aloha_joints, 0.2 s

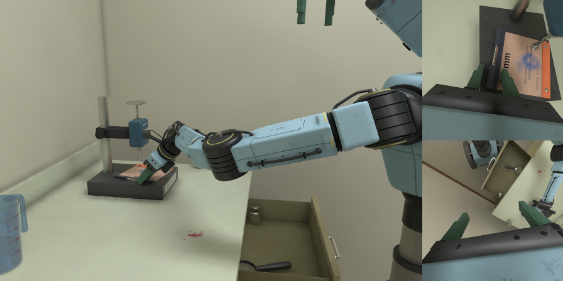R joints 151 -9 -116 41 155 -115 52, 355 34 696, 0 0 -100, 0 100 0, 110. L joints 65 38 -64 58 34 -62 -122, 680 433 207, 56 36 -75, 54 -84 0, 39. Torso joints 349. Camera -324 891 619, 78 -57 -26, -59 -81 0
[1.134, 0.656, -1.111, 1.007, 0.595, -1.090, -2.132, 0.35, 2.632, -0.163, -2.022, 0.723, 2.713, -2.005, 0.899, 1.00, 0.349]

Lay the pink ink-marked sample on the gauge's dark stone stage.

[1.129, 0.700, -1.109, 1.116, 0.588, -1.143, -2.102, 0.35, 2.634, -0.162, -2.021, 0.726, 2.713, -2.004, 0.900, 1.00, 0.349]
